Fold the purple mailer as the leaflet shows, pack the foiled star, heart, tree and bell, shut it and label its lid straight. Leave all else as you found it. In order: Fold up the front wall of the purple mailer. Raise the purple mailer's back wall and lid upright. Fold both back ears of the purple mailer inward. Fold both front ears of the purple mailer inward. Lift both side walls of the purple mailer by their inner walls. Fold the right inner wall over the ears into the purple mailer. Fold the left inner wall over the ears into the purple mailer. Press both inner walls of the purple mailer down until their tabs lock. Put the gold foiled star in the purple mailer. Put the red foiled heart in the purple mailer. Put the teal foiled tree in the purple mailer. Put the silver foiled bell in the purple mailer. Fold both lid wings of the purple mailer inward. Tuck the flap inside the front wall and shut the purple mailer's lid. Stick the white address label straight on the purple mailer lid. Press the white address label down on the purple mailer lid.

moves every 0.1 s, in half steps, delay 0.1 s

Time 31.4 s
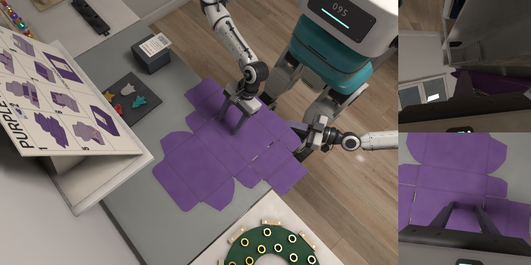C565 R528740367476595480436500577069e513667449 L576745376410516539460500408000e704701345

L491442492497504495500e498466462
L479444485497504495500e484462447
L471452478497506492500e468456433
L465460473495508490500e454450427
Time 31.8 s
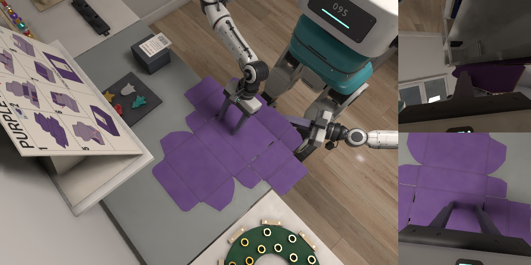C565 R528739367476595480436500577069e513667449 L574733374412521542457500410000e704694337

L461466469493508489500e448452435
L456476465495508488500e445458445
L455484464493508489500e444468455
L468492473494506492500e464480472
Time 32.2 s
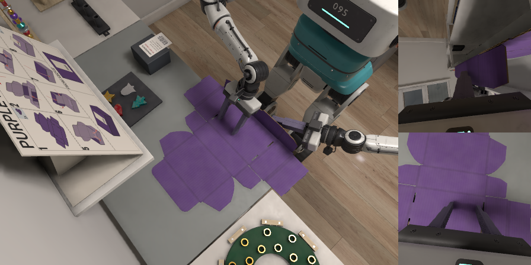C565 R528739367475595480436500577069e513667449 L566727367417531546452501413000e694684323

Le485494490
L495500496
hold
L494502495
